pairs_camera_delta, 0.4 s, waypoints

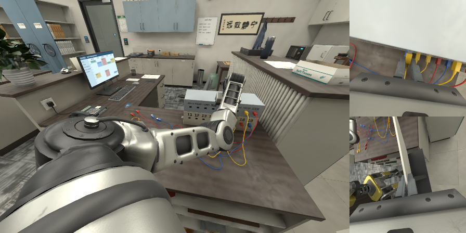R 523 209 4, -30 38 87, 94 28 20, 4. L 269 -30 662, 6 57 82, 98 10 -14, 14. Base. Head 55 35. Camera 502, 0 -82 -57

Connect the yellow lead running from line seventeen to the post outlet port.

R: position x=+0 y=-2 z=+1 rotation rx=-0.1 ry=-0.3 rz=+0.4 grip=-4 | L: position x=+2 y=-8 z=+13 rotation rx=+1.1 ry=+0.3 rz=-0.3 grip=-14
